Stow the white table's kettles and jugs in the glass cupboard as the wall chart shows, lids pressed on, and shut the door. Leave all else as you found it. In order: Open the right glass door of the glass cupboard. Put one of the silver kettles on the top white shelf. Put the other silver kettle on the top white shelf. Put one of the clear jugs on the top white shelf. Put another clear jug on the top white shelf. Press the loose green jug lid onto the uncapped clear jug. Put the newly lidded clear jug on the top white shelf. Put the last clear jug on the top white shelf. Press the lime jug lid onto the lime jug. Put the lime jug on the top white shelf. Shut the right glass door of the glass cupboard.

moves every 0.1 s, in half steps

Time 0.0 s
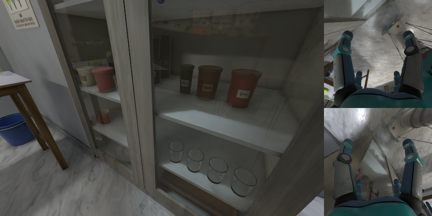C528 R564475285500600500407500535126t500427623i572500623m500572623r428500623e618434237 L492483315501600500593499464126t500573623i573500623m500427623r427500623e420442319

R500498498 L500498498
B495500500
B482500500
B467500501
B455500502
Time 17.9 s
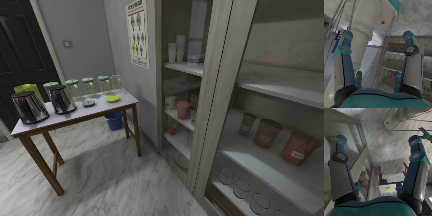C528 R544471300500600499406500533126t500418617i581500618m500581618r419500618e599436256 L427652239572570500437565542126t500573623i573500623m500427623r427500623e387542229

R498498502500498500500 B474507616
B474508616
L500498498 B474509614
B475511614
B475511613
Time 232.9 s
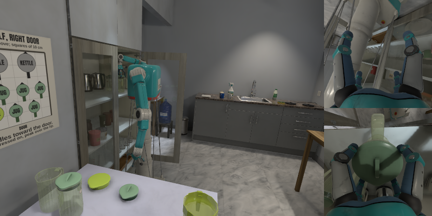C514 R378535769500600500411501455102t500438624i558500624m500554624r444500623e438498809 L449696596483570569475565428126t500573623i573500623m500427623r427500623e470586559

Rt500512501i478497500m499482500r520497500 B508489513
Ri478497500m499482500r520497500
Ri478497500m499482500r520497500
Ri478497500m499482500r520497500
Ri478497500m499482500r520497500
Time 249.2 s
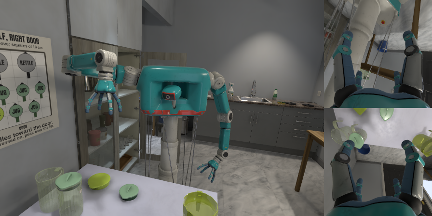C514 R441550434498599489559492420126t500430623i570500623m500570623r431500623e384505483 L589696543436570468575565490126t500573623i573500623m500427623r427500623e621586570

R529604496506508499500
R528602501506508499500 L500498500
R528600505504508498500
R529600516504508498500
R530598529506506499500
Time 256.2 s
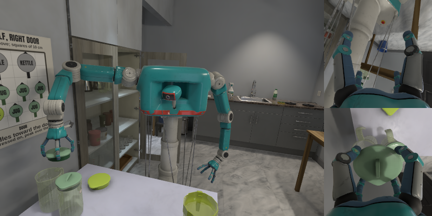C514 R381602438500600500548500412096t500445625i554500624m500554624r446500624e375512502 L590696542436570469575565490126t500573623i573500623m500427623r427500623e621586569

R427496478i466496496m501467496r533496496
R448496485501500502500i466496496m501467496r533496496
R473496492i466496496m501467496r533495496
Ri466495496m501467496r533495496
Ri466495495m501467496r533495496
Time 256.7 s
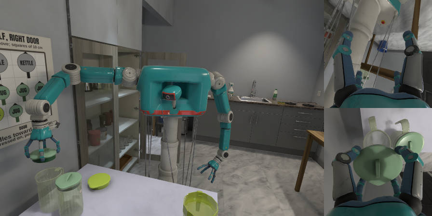C514 R369602434500600500548500412096t500445625i554500624m500554624r446500624e375515499 L589696542436570469575565490126t500573623i573500623m500427623r427500623e621586569

Ri466495496m501468497r533495496
R500500500498500501500i466495496m502468497r533495496
R500514504494494501500i466495496m502468497r533495496
R500530509488488502500i465495495m502468496r533495496
R500546513481484503500i465495495m502468496r533495496
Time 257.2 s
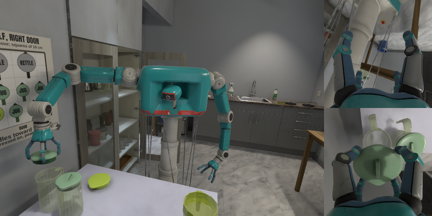C514 R369605435499600495552497414096t500445625i554500624m500554624r446500624e375515501 L590696542436570469575565490126t500573623i573500623m500427623r427500623e621586569

R500554513477482503500i465495495m502468496r533495496
R502552512479482502500i465495495m502468496r533495496
R501546511481482503500i465495495m502468496r532495496
R502540508486488503500t500519499i465495495m502468496r532495496e500512504
R501532506491494500500i465495495m502468496r532495496e501512497
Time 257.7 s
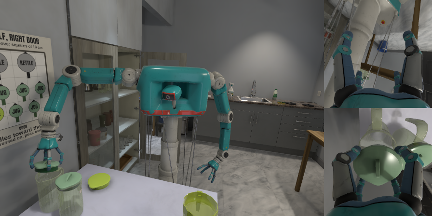C514 R369619437498597478564484425096t500445625i554500624m500554624r446500624e374518505 L590696542436570469575565490126t500573623i573500623m500427623r427500623e621586569

R501524506i465495495m502468496r532495496
R501520511500498500500i465495495m502468496r532495496
R501512515i465495496m502468497r532495496
R501504518504500500500i465495496m502468497r533494496
R499502510511502499500i465494496m502468497r533494497
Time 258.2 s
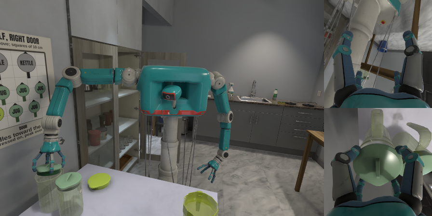C514 R370624440498597477565484426097t500444624i555500624m500554624r446500624e374520505 L589696542436570469575565490126t500573623i573500623m500427623r427500623e621586568

R499504498515500499500i464494495m502468497r533494496
R500504491518500499500i464494495m502468497r533494496
R499504494518500499500i464494496m502468497r534494496
R500504496518500499500i464494496m502468497r534494496
R499504494516500500500i464494495m502467497r535494496
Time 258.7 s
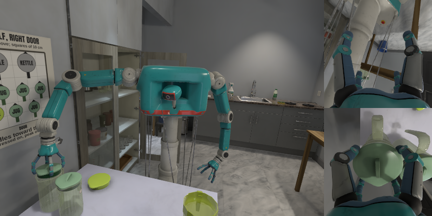C514 R370625440499600492565495424100t500442624i556500624m500556624r444500624e375525500 L589696542436570469575565490126t500573623i573500623m500427623r427500623e621586568

R500508491513500500500i463494495m502467497r535494496
R499510489509500500500t500516501i472497498m501475499r527497499
R499506494t500506501i490498501m500491501r509498501
R499500498502500499500t500499500i500500501m500501500r500500501
Rt500498500i501500500m500502500r499500500
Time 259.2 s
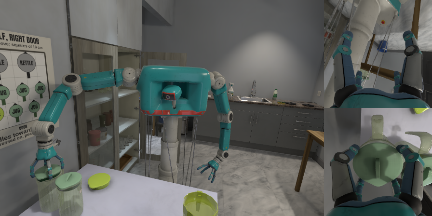C514 R369627438500600500565500424103t500441624i558500624m500557624r442500624e378529496 L589696542436570469575565490126t500573623i573500623m500427623r427500623e621586568

Rt500497499i502500500m500502500r498500500
Rt500497500i503500500m500503501r497500500
Rt500492499i509500500m500508500r492500500
Rt500494500
Rt500497500i504500499m500504499r496500499
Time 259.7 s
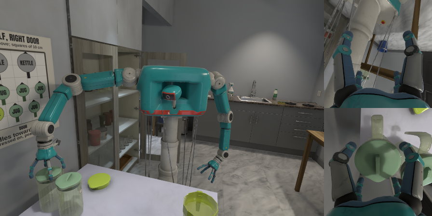C514 R370627438500600500565500424119t500433623i567500624m500565624r434500624e378529496 L590696542436570469575565490126t500573623i573500623m500427623r427500623e621586568

hold
R500496500
R500480500
R501464502
R501460502
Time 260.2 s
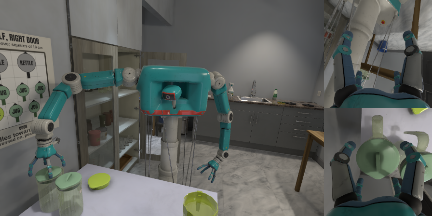C514 R369625438500600500565500424120t500433623i567500623m500566623r434500623e377527497 L589696542436570469575565490126t500573623i573500623m500427623r427500623e621586568

R501464502
R500478500
R500490500
hold
Rt500505500i496500500m500496500r504500500
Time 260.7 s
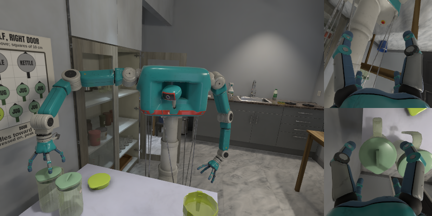C514 R370619438500600500565500424120t500433623i567500623m500566623r433500623e376523498 L589696542436570469575565490126t500573623i573500623m500427623r427500623e621586568

Rt500512500i488500500m500488500r512500500
Ri488500500r512500500
Rt500509500i488500500m500489500r512500500
Rt500505500i488500500m500489500r512500500
Rt500504500i495500500m500495500r505500500
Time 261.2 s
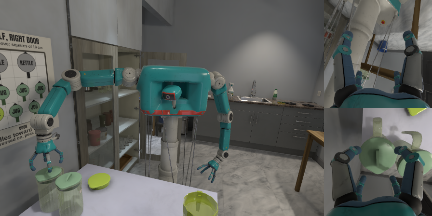C514 R370619438500600500565500424093t500446624i552500623m500552623r448500623e376523498 L589696542436570469575565490126t500573623i573500623m500427623r427500623e621586568

Rt500505500i495500500m500496500r505500500
Rt500507500i497500500m500496500r503500500
Rt500499500i493500500m500494500r507500500
Rt500507500i481500498m500481498r519500498
Rt500502500i499500500m500499500r501500500
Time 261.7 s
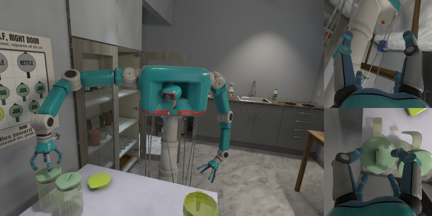C514 R370619438500600500565500424079t500451624i542500623m500543623r458500623e376523498 L589696542436570469575565490126t500573623i573500623m500427623r427500623e621586568

Rt500500499i502500500m500501500r498500500
Rt500500499i509500501m500508501r491500501
Ri505500500r495500500
Rt500502500
hold
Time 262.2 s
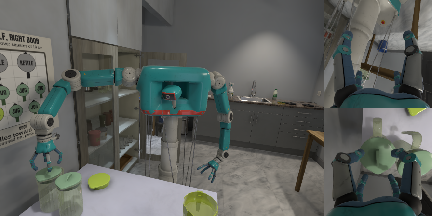C514 R370619438500600500565500424078t500454623i545500623m500545624r455500623e376523498 L590696542436570469575565490126t500573623i573500623m500427623r427500623e621586568

hold
R500502500
R500506500
R500510500
R500512500
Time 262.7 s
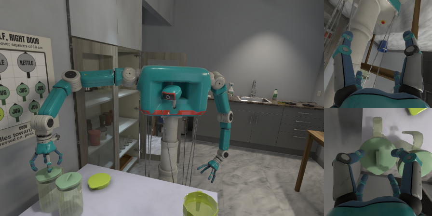C514 R369620438500600500565500424078t500455623i546500623m500545624r455500623e376525497 L590696542436570469575565490126t500573623i573500623m500427623r427500623e621586568

R501514502
R499512503
R498512501
R500512500
R502512499
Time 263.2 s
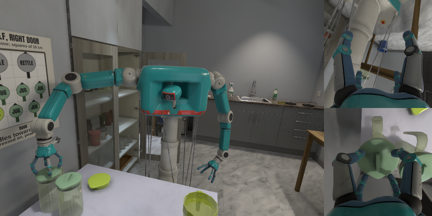C514 R370625438500600500565500424078t500455623i546500623m500545624r455500623e377527497 L589696542436570469575565490126t500573623i573500623m500427623r427500623e621586568

R500510500
R498510501
R500512500
R501516502m500500499
R501520502
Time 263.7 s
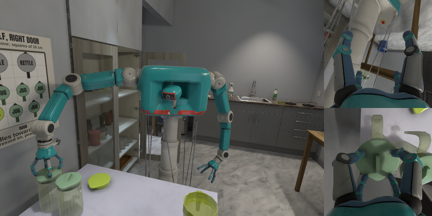C514 R370626438500600499565499424078t500455623i546500623m500546623r454500623e377529496 L590696543436570469575565490126t500573623i573500623m500427623r427500623e621586568

R501526502
R500528500
R500530500m500500501
Ri500500502
hold
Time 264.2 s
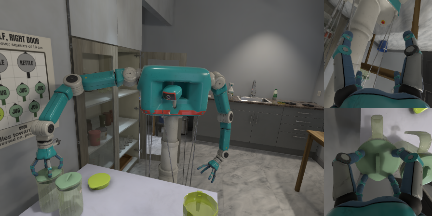C514 R370627438500600500565500424078t500454623i546500622m500546622r454500622e378530496 L590696543435570468575565490126t500573623i573500623m500427623r427500623e621586568

Ri499500502r499500501
Rt500499501
R501524502i499500503r499500502
R501514502
R501502502m500500501
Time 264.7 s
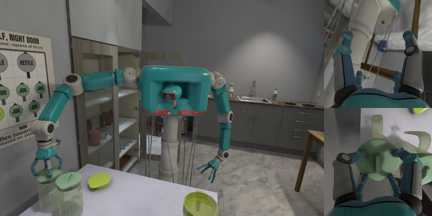C514 R370626438501600500565500424079t500454624i546500623m500546623r455500623e378530496 L590696543436570468575565490126t500573623i573500623m500427623r427500623e621586568

R501488502
R501480502t500501500
R500476500i500500499r500500499
R500482500t500491500i510500499m500510500r491500499
R500492500t500482499i519500498m500518499r482500499
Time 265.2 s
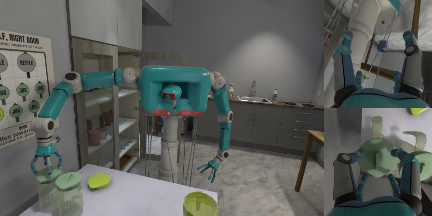C514 R370623438500600500565500424081t500453624i546500624m500547624r453500624e377527497 L590696543436570469575565490126t500573623i573500623m500427623r427500623e621586569

Rt500478500i523500499m500522500r478500500
Rt500484499i517500499
Rm500509499r491500499
hold
hold
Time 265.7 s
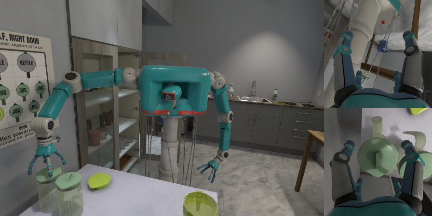C514 R370623438500600500565500424125t500431623i569500623m500569623r431500623e377526497 L590696542436570469575565490126t500573623i573500623m500427623r427500623e621586569

hold
hold
hold
hold
hold
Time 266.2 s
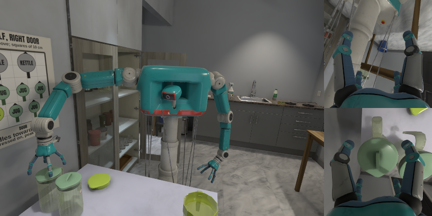C514 R370623438500600500565500424126t500430623i570500623m500570623r430500623e377526497 L590696542436570469575565490126t500573623i573500623m500427623r427500623e621586569

R499514503
R499528503t500505500i496500500m500495500r504500500
R499534503t500513500i488500500m500487500r512500500
R498528501r512500500
R500518500t500509500i489500500m500488500r511500500
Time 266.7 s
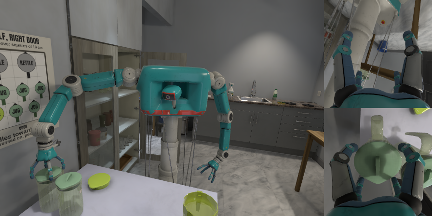C514 R369629438500600500565500424106t500440623i560500624m500560623r440500623e378531496 L589696542436570469575565490126t500573623i573500623m500427623r427500623e621586569

Rt500498501m500499501r511500500
Ri495500501m500494501r504500501
Rt500504502i488500501m500486501r512500501
Rt500511502i479500501m500477500r520500501
Rt500512501i478500501r521500501
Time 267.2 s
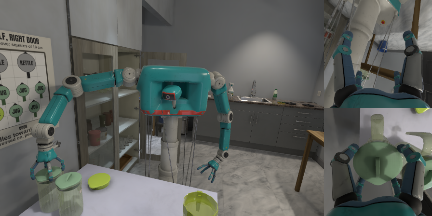C514 R370630438500600500565500424103t500440624i559500623m500556623r443500623e378532496 L590696542436570469575565490126t500573623i573500623m500427623r427500623e621586569

hold
Rt500510501
Rm500479500
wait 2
R501474502
R501446502
R500416500
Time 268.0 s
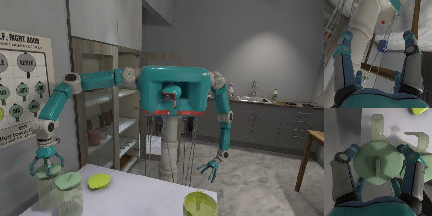C514 R369625438500600500565500424103t500440624i559500623m500556623r443500624e377528497 L589696542436570469575565490126t500573623i573500623m500427623r427500623e621586569

R501400502
R500390500
R500390500501500502500
R503392501
R507392501500502500500
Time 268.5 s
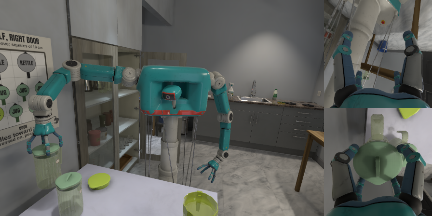C514 R370595438499600500565501424103t500440624i559500623m500556623r443500624e374511503 L589696542436570469575565490126t500573623i573500623m500427623r427500623e621586569

R516392500
R527396499
R542402498500502500500
R555410497
R570422499500504500500
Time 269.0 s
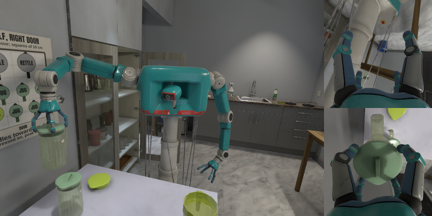C514 R378571438499600500564500423103t500440624i559500623m500556623r443500624e375498509 L589696542436570469575565490126t500573623i573500623m500427623r427500623e621586569

R581434499
R591448496502504499500
R597458495502506499500
R602468495499506498500
R605474496499506498500e508516459
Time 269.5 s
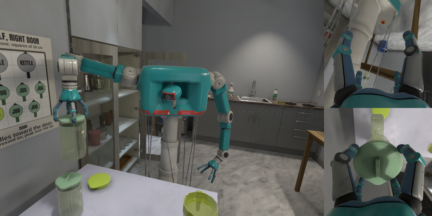C514 R406558437500600500560500420103t500440624i559500623m500556623r443500624e376499505 L589696542436570469575565490126t500573623i573500623m500427623r427500623e621586569

R605478496500506500500e510520451
R605476496500504500500e516524441
R603478497499504498500e520528437
R603476497499506498500e528524430
R605476496500506500500e536520424
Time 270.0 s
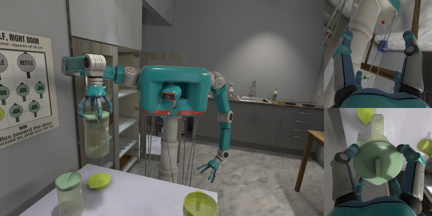C514 R434552436499600500556500417103t500440624i559500623m500556623r443500624e381505489 L589696543436570469575565490126t500573623i573500623m500427623r427500623e621586569

R605476496500506500500
R605478496499506498500
R605476496501506497500
R603476497
R605476496500504500500e575486432
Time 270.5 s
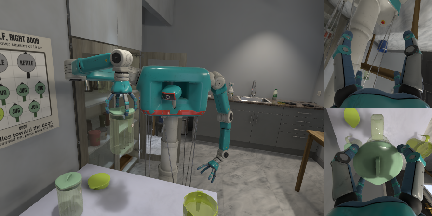C514 R462546434500600500552501415103t500440624i559500623m500556623r443500624e396509467 L589696542436570469575565490126t500573623i573500623m500427623r427500623e621586569

R605476496499506498500e575474441
R603474497499506498500e580480445
R603474497499504498500e584482450
R603476497500504500500e589466459
R605476496500506500500e591462467
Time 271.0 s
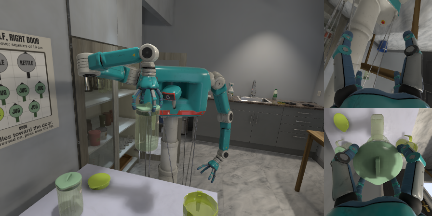C514 R490540433499600500548501412103t500440624i559500623m500556623r443500624e418502453 L589696542436570469575565490126t500573623i573500623m500427623r427500623e621586569

R605476496499506498500
R598476497499504498500
R588476498499504498500
R572480498
R552486499500502500500
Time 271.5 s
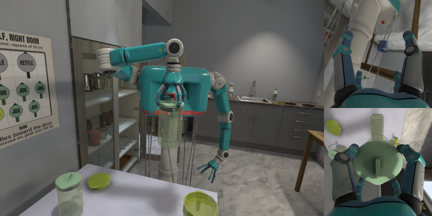C514 R513535432499600500545500411103t500440624i559500623m500556623r443500624e442497447 L590696542436570469575565490126t500573623i573500623m500427623r427500623e622586569

R528492501
hold
hold
hold
hold
hold
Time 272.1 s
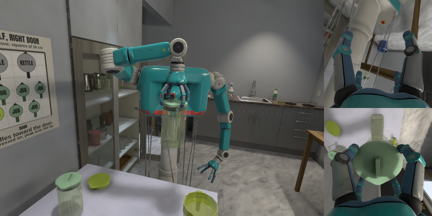C514 R515535432499600500544500410103t500440624i559500623m500556623r443500624e445496447 L589696542436570469575565490126t500573623i573500623m500427623r427500623e622586569

B496500497
Ri478499501m501479500r519499500 B490500492
Ri478499501m501479500r519499500 B483500484
Ri478499501m501479500r519499500 B476500477
Ri478499501m501479500r519499500 B468500470
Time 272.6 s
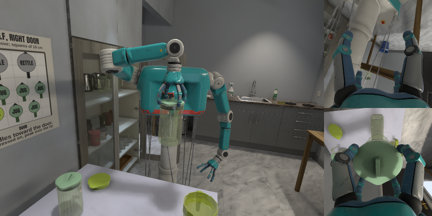C514 R512535439499600500542500409103t500440624i559500623m500556623r443500624e442496456 L589696547435570471575565488126t500573623i573500623m500427623r427500623e622586573

R499494505i478499501m501479500r519499500 B461500463
Ri478499500m501479500r519499500 B455499457
Ri478499500m501479500r519499500 L500498500 B450499450
Ri478499500m501479500r519499500 B445500441
R498496504500502500500i478499500m501479500r519499500 B440500434
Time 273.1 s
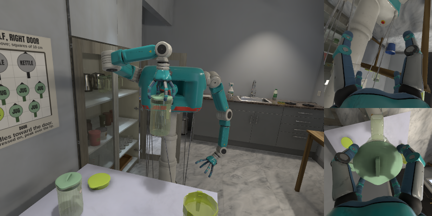C514 R500535465499600500531500405103t500440624i559500623m500556623r443500624e433496491 L590696563432570478573565479126t500573623i573500623m500427623r427500623e625586585

Ri478499500m502479500r519499500 B436500429
Ri478499500m502479500r519499500 B432501423
Ri478499501m502479500r519499500 B429501418
Ri478499501m502479500r519499500 B428501418
Ri478499500m502479500r519499500 B426501416
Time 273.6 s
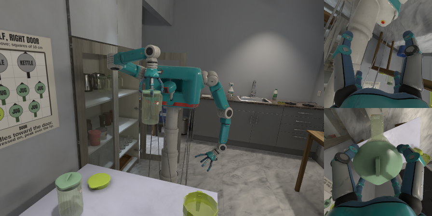C514 R485535507500600500511500401103t500440624i559500624m500556623r443500624e425496544 L593696585429570492568565465126t500573623i573500623m500427623r427500623e632586599

R500498500i478499500m502479500r519499500 B426502415
Ri478499500m502479500r519499500 B426502415
Ri478499500m502479500r519499500 B428501417
Ri478499500m502479500r519499500 B430501419
Ri478499500m502479500r519499500 B433502420
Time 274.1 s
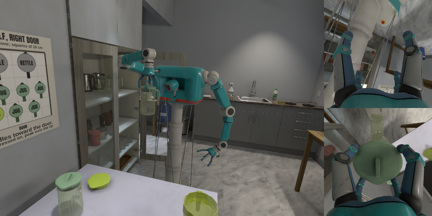C514 R479535549500600500491500400103t500440624i559500624m500556624r443500624e427496604 L600696605429570506559565452126t500573623i573500623m500427623r427500623e642586612

Ri478499500m502479500r519499500 B436502423
Ri479499500m502479500r519499500 B440502429
Ri479499500m502479500r519499500 B445501434
Ri479499500m502479500r519499500 B451501439
R500498496i478499501m502479500r519499500 B457501443
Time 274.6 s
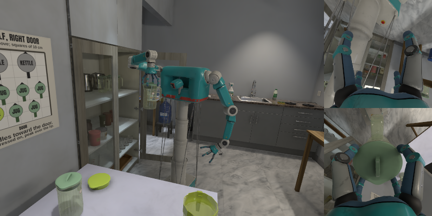C514 R480535592500600500471500404103t500440624i559500623m500556624r443500624e438496650 L609696622431570520549565441126t500573623i573500623m500427623r427500623e651586620

Ri478499501m502479500r519499500 B463502448
Ri478499501m502479500r519499500 B470501455
Ri478499500m502479500r519499500 B477501464
Ri478499500m502479500r519499500 L500498500 B484501471
R499498496i478498500m502479500r519498500 B491501480
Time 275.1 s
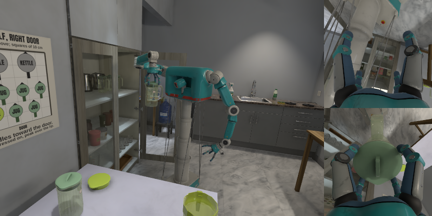C514 R482535611500600500462500408103t500440624i559500624m500556624r443500624e447496674 L614696628434570527543565437126t500573623i573500623m500427623r427500623e654586621

Ri479498500m502479500r519498500
R501498496500498500500i479498500m502479500r519498500
Ri479498500m502479500r519498500 L502498500
Ri479498500m502479500r519498500
Ri479498500m502479500r519498500
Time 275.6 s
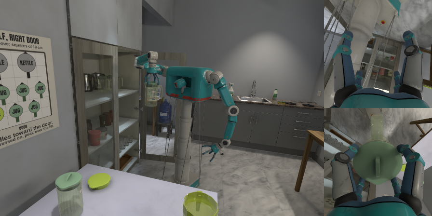C514 R481535613500600500460500408103t500440624i559500624m500556624r443500624e447496677 L613696628435570529541565436126t500573623i573500623m500427623r427500623e654586620

Ri479498500m502479500r519498500
Ri479498501m502479500r519498500
Ri479498501m502479500r519498500
Ri479498501m502479500r519498500
Ri478498500m502479500r519498500
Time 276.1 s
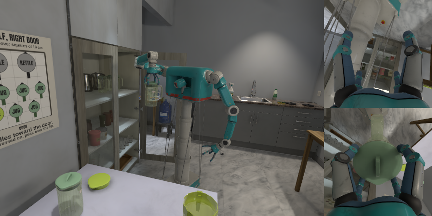C514 R481535613500600500460500408103t500440624i559500624m500556624r443500624e447496677 L613696628435570529541565436126t500573623i573500623m500427623r427500623e654586620

Ri478498500m502479500r519498500
Ri478498500m502479500r519498500
R499498506i479498500m502479500r519498500
R490496529500498500500i479498501m502479500r519498500
R478496555500496500500i479498501m502479500r519498500
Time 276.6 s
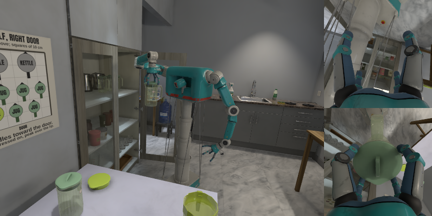C514 R480535615500600500461500408103t500440624i559500624m500556624r443500624e446496679 L613696628434570529541565436126t500573623i573500623m500427623r427500623e654586620

R465496579500494500500i479498500m502479500r519498500
R460498592500492500500i478498500m502479500r519498500
R457498597500490500500i478498500m502479500r519498500
R456498601502490500500i479498500m502479500r519498500
R456496601502492500500i479498500m502479500r519498500
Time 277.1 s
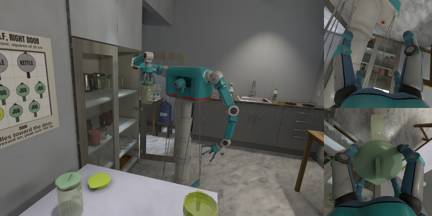C514 R469535639500600500468500405103t500440624i559500623m500556624r443500624e435498702 L613696628435570529541565436126t500573623i573500623m500427623r427500623e654586620

R456496601502492500500i479498501m502479500r519498500
R458496602500492500500i479498501m502479500r519498500
R458496602500492500500i479498501m502479500r519498500
R457496599502492500500i478498500m502479500r519498500
R457498599502490498500i478498500m502479500r519498500
